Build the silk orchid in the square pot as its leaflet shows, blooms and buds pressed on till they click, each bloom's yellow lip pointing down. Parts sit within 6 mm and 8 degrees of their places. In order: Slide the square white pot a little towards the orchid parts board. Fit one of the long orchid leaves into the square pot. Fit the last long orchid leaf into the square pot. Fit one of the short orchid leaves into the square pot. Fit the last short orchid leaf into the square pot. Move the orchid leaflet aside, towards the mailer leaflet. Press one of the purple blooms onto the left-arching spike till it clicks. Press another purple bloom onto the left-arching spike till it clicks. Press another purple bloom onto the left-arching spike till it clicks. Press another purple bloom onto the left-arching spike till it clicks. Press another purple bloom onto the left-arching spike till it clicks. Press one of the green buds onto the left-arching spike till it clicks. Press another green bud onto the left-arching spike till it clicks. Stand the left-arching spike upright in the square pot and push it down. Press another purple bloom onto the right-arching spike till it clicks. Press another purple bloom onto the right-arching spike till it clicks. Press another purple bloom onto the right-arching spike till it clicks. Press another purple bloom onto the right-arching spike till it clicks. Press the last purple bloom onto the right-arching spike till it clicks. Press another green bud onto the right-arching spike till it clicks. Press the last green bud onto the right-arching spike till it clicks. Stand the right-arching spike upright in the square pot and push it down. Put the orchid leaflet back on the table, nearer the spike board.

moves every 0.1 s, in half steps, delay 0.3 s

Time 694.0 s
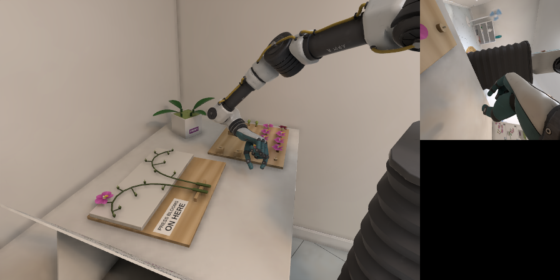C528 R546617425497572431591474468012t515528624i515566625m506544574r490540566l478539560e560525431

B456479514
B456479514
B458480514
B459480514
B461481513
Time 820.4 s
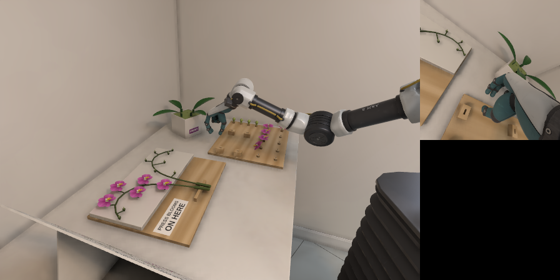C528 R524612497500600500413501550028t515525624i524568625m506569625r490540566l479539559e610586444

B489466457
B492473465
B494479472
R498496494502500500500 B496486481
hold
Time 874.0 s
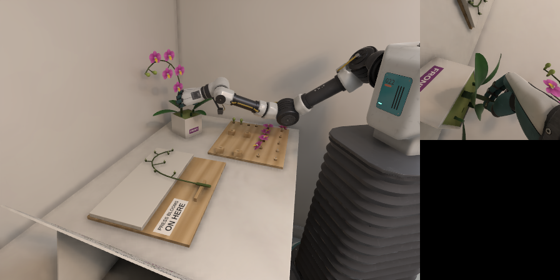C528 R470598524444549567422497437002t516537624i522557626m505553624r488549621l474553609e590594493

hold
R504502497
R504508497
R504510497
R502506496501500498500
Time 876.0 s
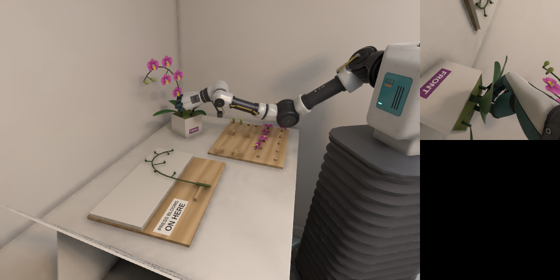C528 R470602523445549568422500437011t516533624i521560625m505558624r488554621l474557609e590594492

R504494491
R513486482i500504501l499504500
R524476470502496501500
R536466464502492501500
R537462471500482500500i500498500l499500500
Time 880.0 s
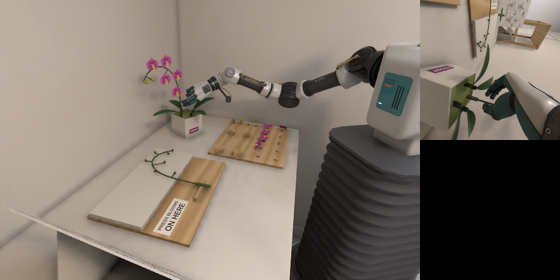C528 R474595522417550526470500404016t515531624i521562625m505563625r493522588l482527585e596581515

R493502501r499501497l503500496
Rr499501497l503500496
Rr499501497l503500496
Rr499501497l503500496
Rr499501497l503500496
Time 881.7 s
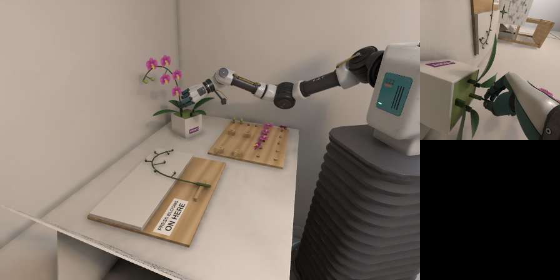C528 R470597523417550526470500404003t515538625i521554626m504559625r492527570l481529568e591580511

Ri501502500r499502498l501501497
Ri501502500r500502498l501501497
R503500499i501502501r500502498l501502497
R504508500
R504516502t499498501i500499500r499502498l501502497
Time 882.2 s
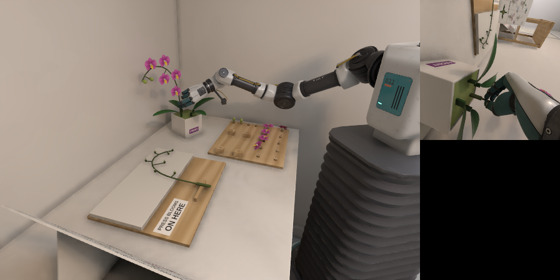C528 R470597524417550526470500405001t514541624i521555625m504559625r491530565l481530563e591580511

R504524500t500496502m501499501r499502498
R503524499t500495501i499498499r499502498l501502497
R503520499t501498500i499497499r499502498l500502498
R501516498t502502499r499502498l500502498
R500512500t503506498i499496500m499500499r499503498l500502498
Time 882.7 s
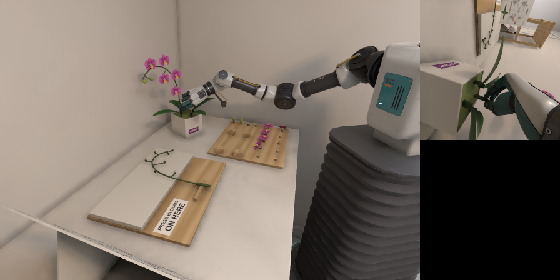C528 R470602524417550526470500404005t512536625i521555625m504558626r491533562l480533559e592581511

R502510501t503510497i500496499m499499498l500502498
Rt504512496i500497500r500502499l500502498
Rt505515496i501499500m500498498l500502498
Rt505515496i501500500m500497498
hold
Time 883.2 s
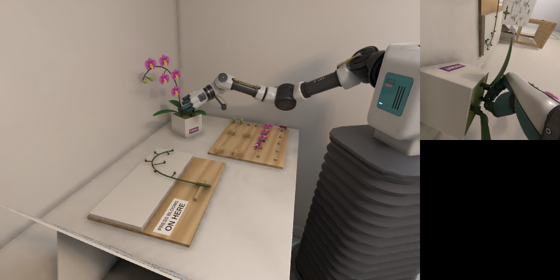C528 R471605524417550525471500404003t514538624i521553625m503560625r490537559l479537556e592582510

hold
R499498497
R499496497
Rt500498500i499499499m502495500
Rt500497500i498500499m502494500
Rt499496499m502494500
Rt500500499i499499499m501493499
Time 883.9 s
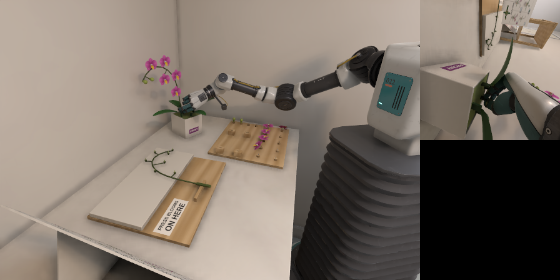C528 R471605524417550526470500404003t516540625i522555626m504561626r490537559l479538555e592581510

Rt500503499m500494498
Rt499493500i499505500m499496497
Rt499489499m498500498
Rt499489499i498505500m498503499
Rt500496500i499505500m498505499
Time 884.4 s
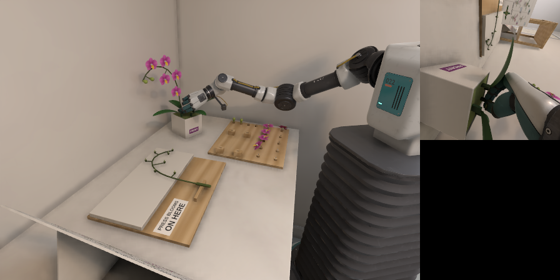C528 R470605524417550525471500404008t514533624i519556624m505556626r490537559l479538555e592582510

Rt501503501i500505500m498504499
Rt501505501i502506500m501500500
Ri503507501m501498501
Rt500502500i503509502m502497501
Ri503509502m502495500
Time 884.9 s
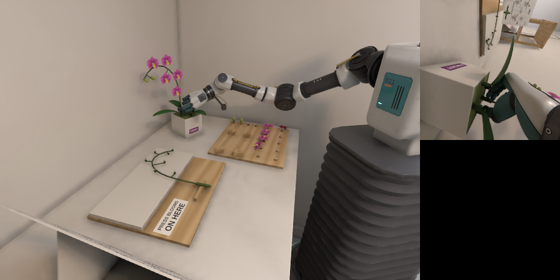C528 R470605524417550526470500404017t514528624i519560623m502561624r490537559l479538555e592581510

Rt500501500i502508502m502494500
Ri500506502m501493499
Ri498504502m500494498
Ri497503501m498496497
Ri497504501m498500498
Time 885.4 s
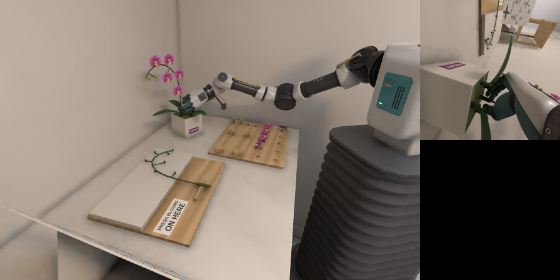C528 R470604524417550526470500404014t514531624i521562624m505557627r490537559l479538555e592581510

Rm498503499
Ri500505501m499505499
Ri502506502m500505500
Ri503505501m501501500
Rm501498501
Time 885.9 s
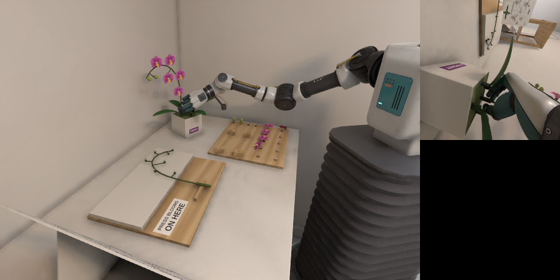C528 R470605524417550525471500404015t514531624i518562625m503559625r490537559l479538555e592581510

Ri503503500
Ri503503500
Ri502502500
R502500496i501502500
R502492496i499502501
R500482496i497503501m501498499
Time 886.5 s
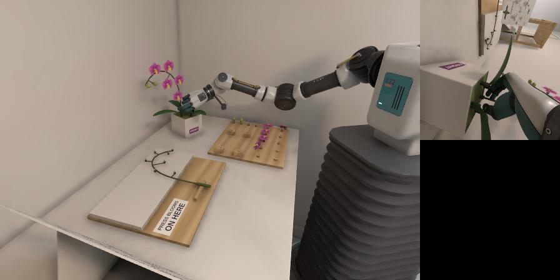C528 R470604524417550525470499404014t514531624i521562624m504559625r490537559l479538555e591581510

R500474496503500499500i497502501
R502470496m500499500
R504476497i501498500
R504480497500500500500
hold
hold
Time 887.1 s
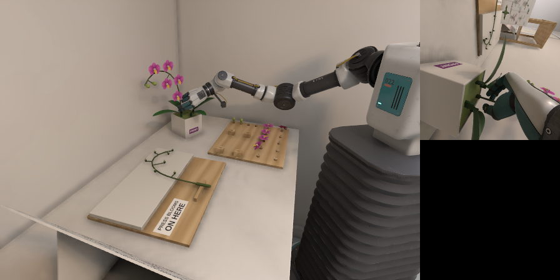C528 R470600524417550526471501404015t514531624i518564625m504558625r490537559l479538555e591580511

Rr499501500
hold
Rr499502500
Rt500503500i501497501
Rt501508500i501495500
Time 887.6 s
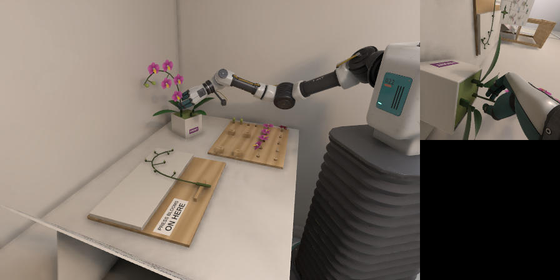C528 R470599524417550526471500404014t514531624i520562625m504558625r490538558l479538555e591580511

Rt501508500i501495500r500500501
Ri500495500r500499501
Ri500495500r501498502
Ri500495499r501498501
Ri500493499r500499500
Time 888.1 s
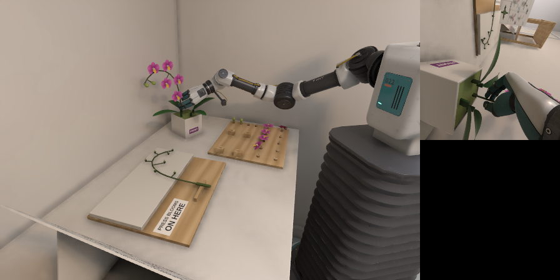C528 R470599524417550526471500404004t515538625i521558626m504558625r490538559l479538555e591580511

Ri500492498r500501499
Ri500491497l501499500
Ri500498499
Rt499502499i500503500
R502496501i499505501l501500500
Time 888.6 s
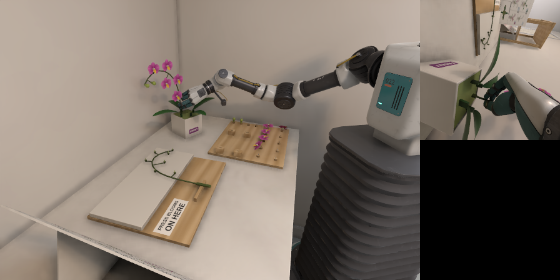C528 R470599523417550525471500404002t515538625i522553626m504558625r491537559l479537554e591580511

Rt499503499i498506501l500501500
Rt500501500i498503500
Rt500499500i499499499m500501500
R504498497i501495499
R504504497t500498501i501495499
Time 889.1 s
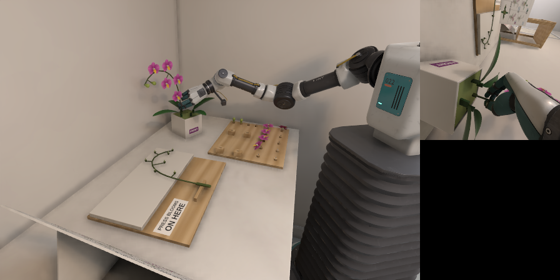C528 R470599524417550526471501404004t515540624i520560627m504558625r491538559l479538554e591580511

R504512497t500499501i501495499
R503518499i501493498m500499500
R503520499t501501500i500493498
R503518499t501502499i500493497
R503516499t501503498i499494497
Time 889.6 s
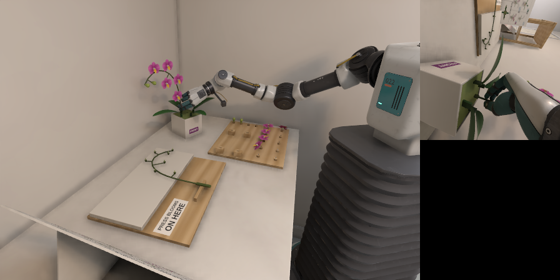C528 R470602523417550525471500404004t514538625i521555626m504559625r491538559l479538554e591581510

R502512501t501505498i499496498
R502508501t502507497i498499499
R502506501t502508498i498501501
Rt503508498
Rt503508499
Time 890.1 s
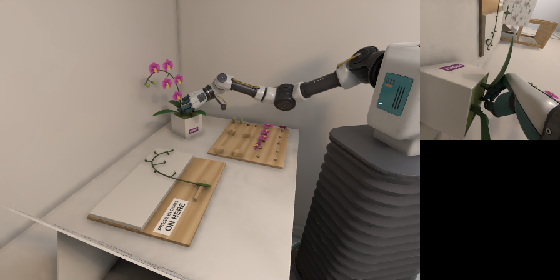C528 R470605523417550526471500404002t514538624i521553624m504558625r491538559l479538554e591581510

hold
hold
R498504499
R498508499
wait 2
R496504498
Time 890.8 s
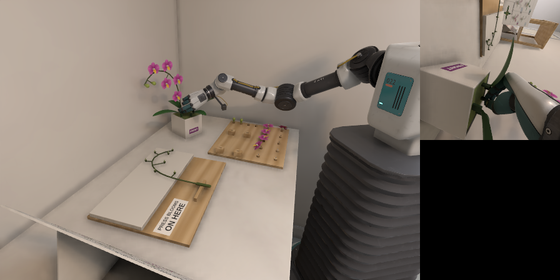C528 R471605524417550526471500404000t515542624i519555626m504558626r491538559l479538554e591582510

R496502498
Rt500497500i502499500
Rt500495500i502499499
Rt500494500
R498502499i502499499
Rt501500500i502500500
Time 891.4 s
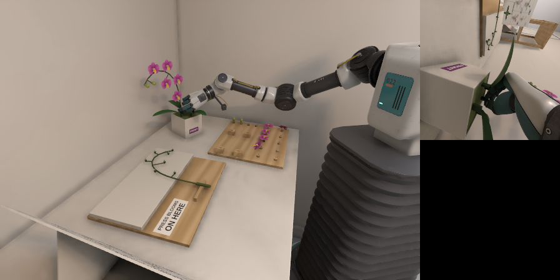C528 R470605523417550526471500404002t515539624i520554625m504558626r491538559l479538554e591581510

Rt500495500i500505500
Ri498506500
Rt500496500
Ri498505500
Ri498505500
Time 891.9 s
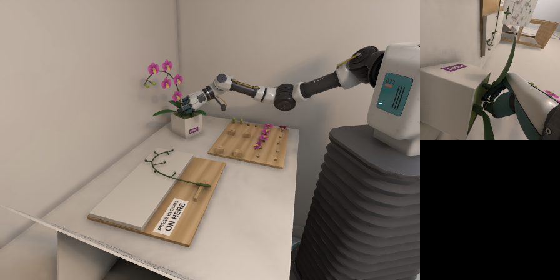C528 R470606524417550526471501404009t515533624i521556624m504558626r491538559l479538554e591582509

Ri498506500
Ri500508501
Ri502511503
Ri503511503m500500499
Ri503510503
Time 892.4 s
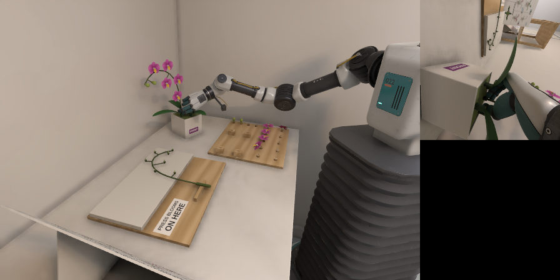C528 R470606524418550526471501404012t515531624i519559623m504559626r491538559l479538554e591582510

Ri504509502m500498498
Ri503508502m501497498
Ri501507502m501496499
Ri498507502
Ri498506502m500496501
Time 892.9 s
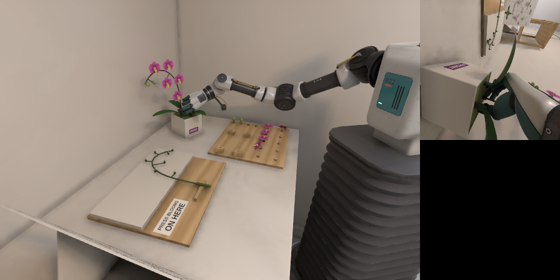C528 R470606524417550526471501404013t515531624i523561624m504559624r491538559l479538554e591581510

Ri497506502m499497501
Ri497506501m498497500
Ri497506500m498499499
Rm499500498
Ri500505500m501503499
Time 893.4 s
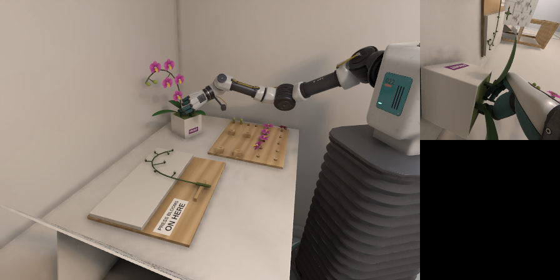C528 R470606524418550526471501404013t515531624i520562625m503557626r491538559l479538554e591581510

Ri499506500m502504499
Ri500507500
Ri499508501m502500499
Ri500508502m500497500
Ri500505502
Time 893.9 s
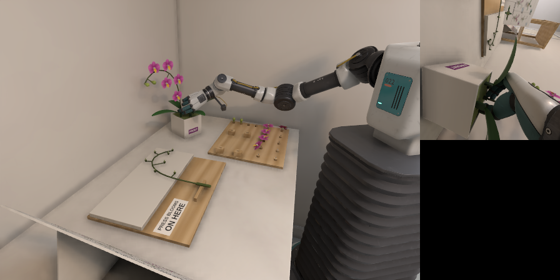C528 R470606524418550526471501404015t515531624i519562623m504561625r491538559l479538554e591581510

Ri500503501m499494500
Ri500502501m499494500
Rm499494500
Ri500503502m500494499
Ri500504502m501496497
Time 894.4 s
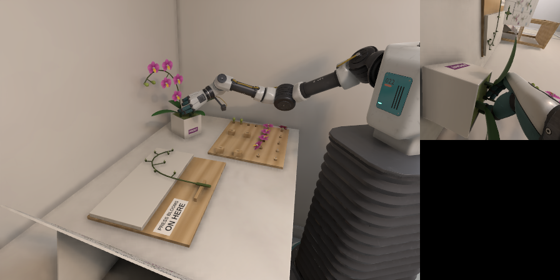C528 R470606524418550526471501404013t515531624i519561624m504558626r491538559l479538554e591582509

Ri499506502m502501498
Ri499508501m502505499
Ri499506500m502506499
hold
Ri499505499m500500499
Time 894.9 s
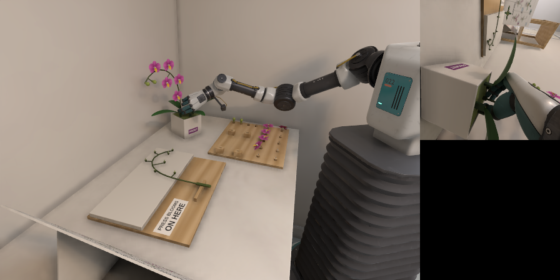C528 R470606524418550526471501404014t515531624i519562625m505559625r491538559l479538554e591581509

R501492494m499497501
R508486493i499506500m498495501
R517478488i499507502
R531470487i500504502m499494500
R543466486i501499501m500494498
R547466486m500499499
